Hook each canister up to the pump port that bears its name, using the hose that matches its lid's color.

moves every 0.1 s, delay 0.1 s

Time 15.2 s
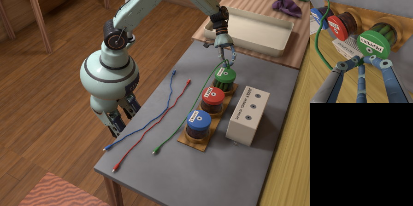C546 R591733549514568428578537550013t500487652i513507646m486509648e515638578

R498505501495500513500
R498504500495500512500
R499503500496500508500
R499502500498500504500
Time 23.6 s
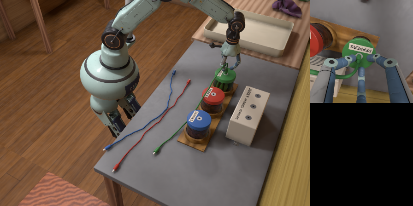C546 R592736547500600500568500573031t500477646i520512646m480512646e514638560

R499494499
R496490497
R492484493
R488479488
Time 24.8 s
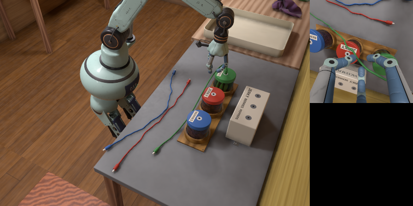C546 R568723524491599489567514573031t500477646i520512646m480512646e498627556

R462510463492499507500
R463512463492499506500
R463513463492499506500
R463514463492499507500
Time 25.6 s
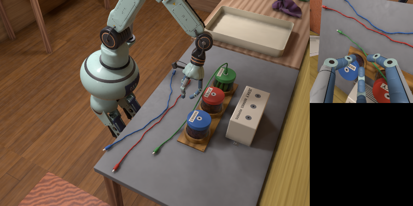C546 R535733491474591467559543569031t500477646i520512646m480512646e492626549

R466520464493499507500
R466522463492499507500
R467525464492499506500
R468527464492499506500
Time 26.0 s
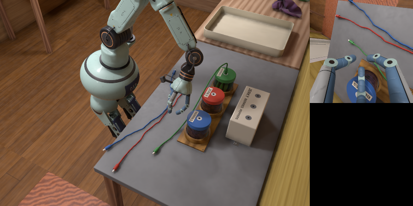C546 R519742474466584457553555564031t500477646i520512646m480512646e493629542

R472527467493499506500
R475528469493499506500
R482527475494499505500
R488524481495499504500
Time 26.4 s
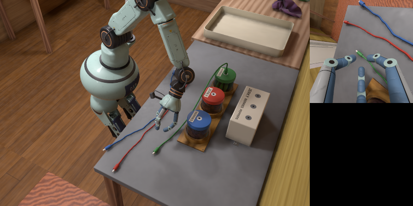C546 R506753460459575449547566559031t500477646i520512646m480512646e497637531

R493518487
R497511493498500501500
R499505498
R500502500
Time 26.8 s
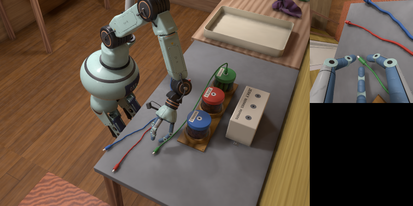C546 R502761453456571445544570556031t500477646i520512646m480512646e500644525

hold
hold
R501507494500498500500
R502514488500496500500
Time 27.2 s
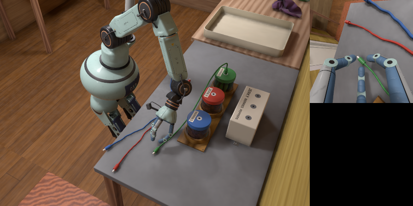C546 R502761453456571445544571556031t500477646i520512646m480512646e500644524

R502518485500496500500
R502517487500496500500
R501514492
R501510497
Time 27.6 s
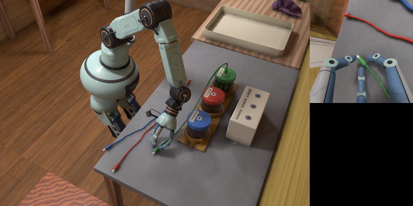C546 R503769447459571442540571558031t500477646i520512646m480512646e502651519

hold
R500502500m500501501
Ri499502501
Rm500502501
Rm499503501
R500500498i499503501
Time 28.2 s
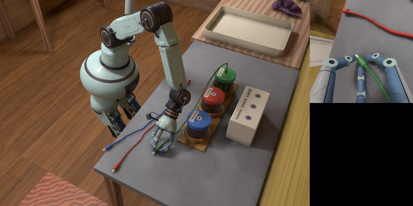C546 R504770447460571442540571558029t500477646i520510646m481510646e503651518

R500499496m499504501
R500501497i500503501
R500503499
Rm498503501
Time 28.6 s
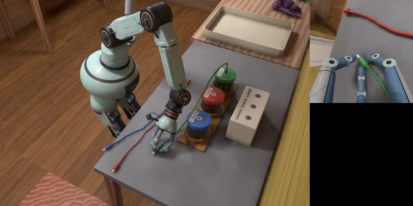C546 R504770446460571442540571558029t500477646i519511647m481511646e502651518

Ri501504501m497503502
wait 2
Rt500508500i489495498m510494499
Rm510495499
R499502499i492496499m508496499
Ri494498498m506498498
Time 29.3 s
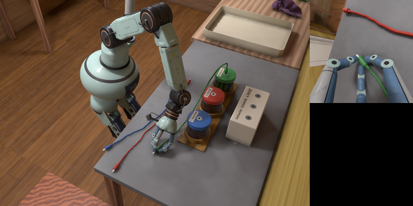C546 R504771446460571442540571558017t500483647i514507646m486507646e503652518

Ri494499498m506499498
Rm507499498
hold
hold
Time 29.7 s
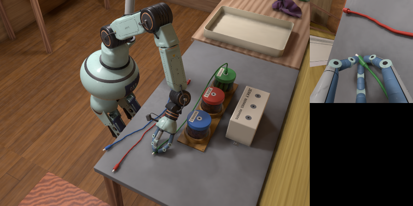C546 R503771446460571442540571558014t500484646i514506647m486506647e502652518

hold
Ri486494494m515494493
hold
Ri486495494
Ri486498494m514497494
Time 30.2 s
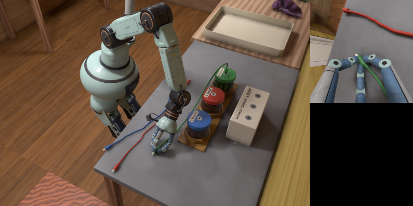C546 R503771446460571442540571558013t500484647i514504647m487504647e502652518

Rt500502500m514498494
Rt500503500
hold
hold
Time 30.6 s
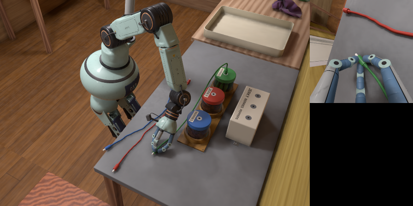C546 R503771446460571442540571558013t500484647i513504647m487504647e503652518

hold
R500497500
R501493500500500499500
R503484501501501496500
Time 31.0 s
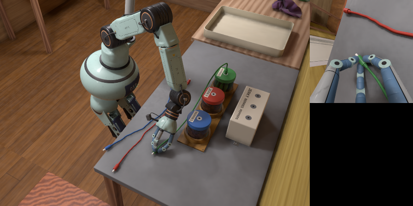C546 R504770446460571442540571558012t500485647i513504647m487504647e502652518

R506474501503502493500
R512466502505502488500
R517462503506503485500
R522463504507504483500
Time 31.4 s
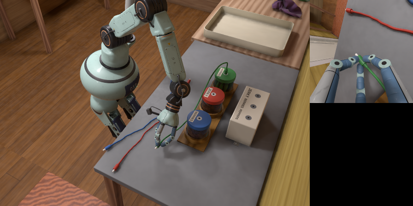C546 R508758446469579447551561560012t500485647i513504647m487504647e497643523

R526466505508505483500
R529469505509505483500
R532472506509504483500
R534474507509505483500
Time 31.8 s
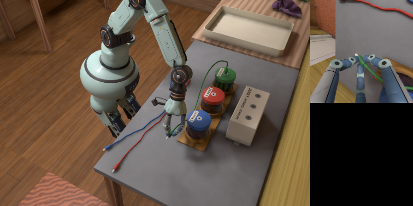C546 R520744449487590458568538562012t500485647i513504647m487504647e490634530

R536476507510505484500
R537479507511505484500
R538482507511505483500
R538484508511505484500
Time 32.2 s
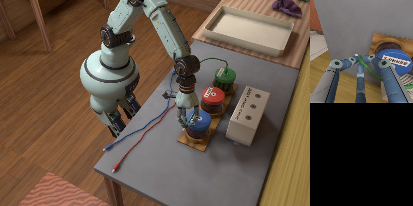C546 R537734453507596472579512560012t500485647i514504647m487504647e488632532

R539485508511506484500
R539488508512506485500
R539490508512505485500
R540491508512505485500
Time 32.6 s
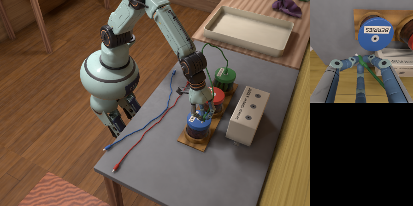C546 R555727457528595486583483553012t500485647i513504647m487504647e490634530

R541493508513505485500
R542495509514505485500
R542498509514505486500
R542501509513505486500
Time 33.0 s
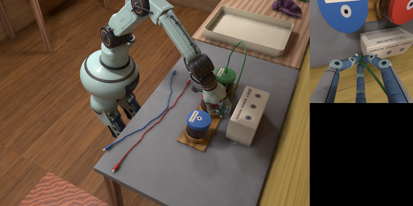C546 R573723460548588501580456542012t500485647i513504647m487504647e494639526

R542504509514504486500
R539508508514504487500
R535512507513504488500
R529517507510503491500
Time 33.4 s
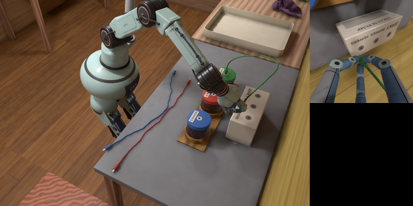C546 R592724464564575513571435526012t500485647i513505647m487504647e499647520

R523520506508502493500
R514517503
R506513501
R502506501
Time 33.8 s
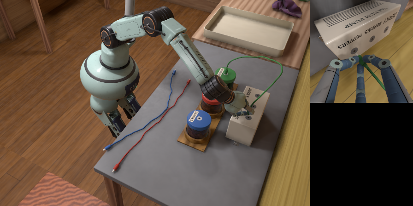C546 R601731466570569519566427518012t500485647i513504647m487504647e504655516

hold
hold
hold
hold
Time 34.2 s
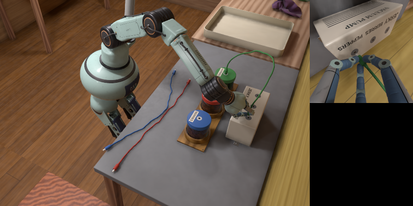C546 R601732466571568519566427518012t500485647i513504647m487504647e505656516

hold
hold
hold
hold
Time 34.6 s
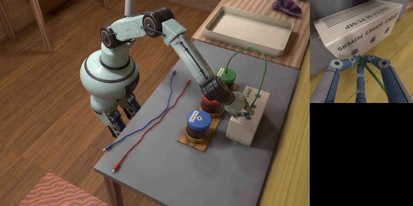C546 R601732466571568519566427518012t500485647i513504647m487504647e505656516

hold
hold
hold
hold
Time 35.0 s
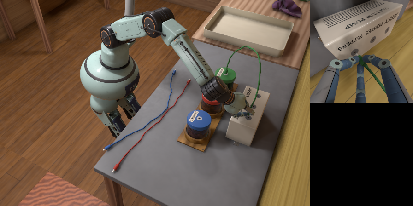C546 R601732466571568519566427518012t500485647i513504647m487504647e505656516

hold
hold
hold
hold
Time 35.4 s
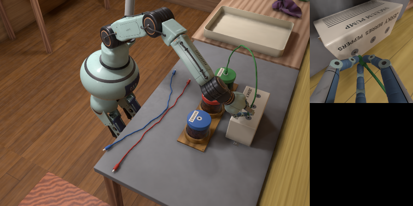C546 R601732466571568519566427518012t500485647i513504647m487504647e505656516

hold
hold
hold
hold
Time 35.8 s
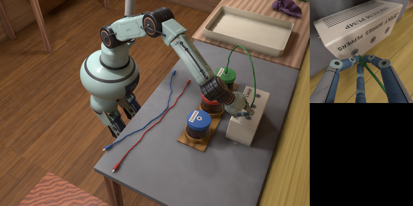C546 R601732466571568519566427518012t500485647i513504647m487504647e505656516

hold
hold
hold
hold
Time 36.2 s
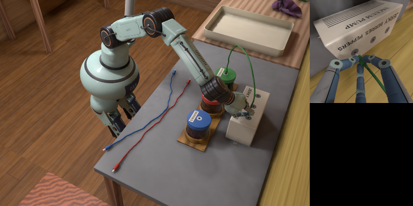C546 R601732466571568519566427518012t500485647i513504647m487504647e505656516

hold
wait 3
R502503501499500501500
R504505501498500502500
R504505501
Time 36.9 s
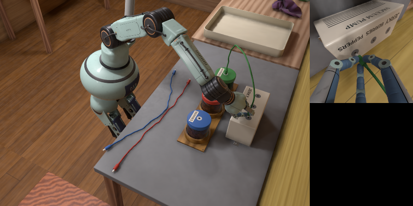C546 R602733467570570518567428519012t500485647i513504647m487504647e506656516

R501505501
R500506500
R500506500
R500504500
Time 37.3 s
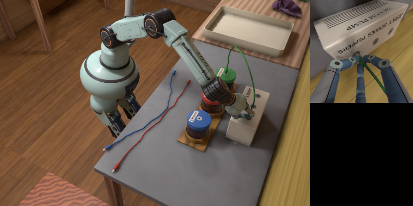C546 R602735467569570517567428519012t500485647i513505647m487504647e506657516

hold
hold
hold
hold
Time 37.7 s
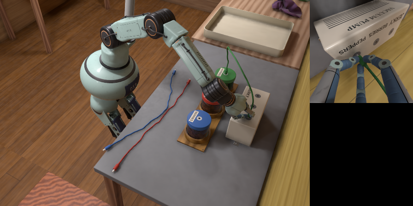C546 R602735467569570517567428519012t500486647i513505647m487505647e506657516

hold
hold
hold
hold
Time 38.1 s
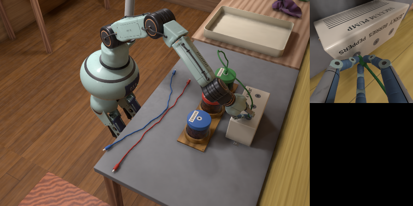C546 R602735467569570517567428519012t500486647i513505647m487505647e506657516

hold
hold
hold
hold
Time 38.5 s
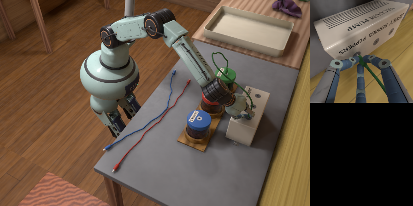C546 R602735467569570517567428519012t500486647i513505647m487505647e506657516

hold
R501501501498500508500
R501501501496500516500
R502501500495500520500t500499500
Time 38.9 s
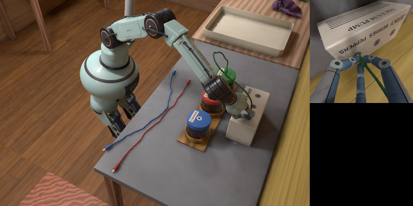C546 R602735467564575516572434521012t500486647i513505647m487505647e507658517

R502502500495500520500
R502503500495500520500
R501503500495501518500
R501503499497501511500
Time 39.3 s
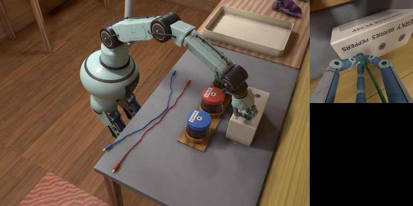C546 R602736467540591510588459525012t500485647i513505647m488505647e513663518

R500503499
hold
hold
hold
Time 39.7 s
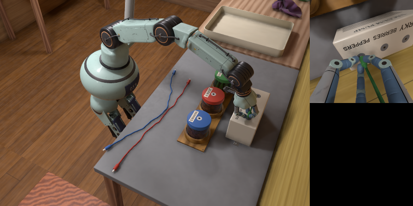C546 R602736467535593508590464525012t500485647i513505647m488505647e516667518

R502499501496501503500i490498496m511497496
R503496502493501505500i496499499m504499499
R505493503489501506500t500499500i501501500m499501500
R506490503487502507500t500496500i502502500m498502499
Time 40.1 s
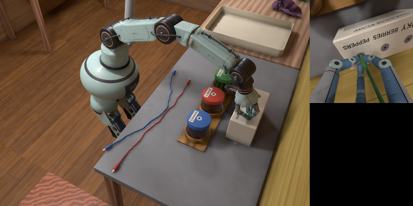C546 R602735467530595502592471527013t500485647i514505647m487505648e517666520

R505490503488502506500t500494500i503503499m496503499
R504493502491502505500i504505499m494505499
R502497501495501503500i503504500m496504500
Ri501503500
